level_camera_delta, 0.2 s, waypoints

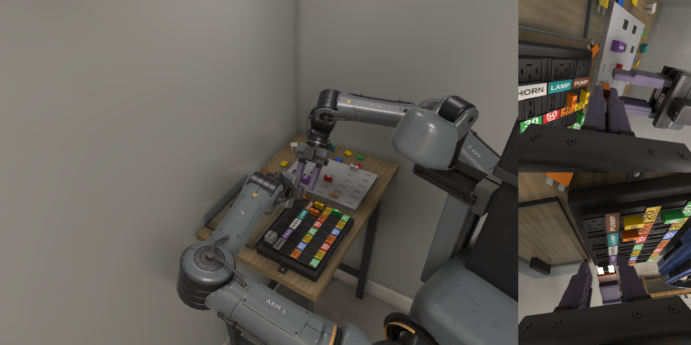R 88 820 917, -33 77 -55, 86 0 -51, 39. L 67 811 881, 39 65 66, 33 -76 56, 8. Base. Camera 948, -4 64 77, 100 7 0

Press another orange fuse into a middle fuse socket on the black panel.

R511491517500509491500 L501494480491501506492 B500500500
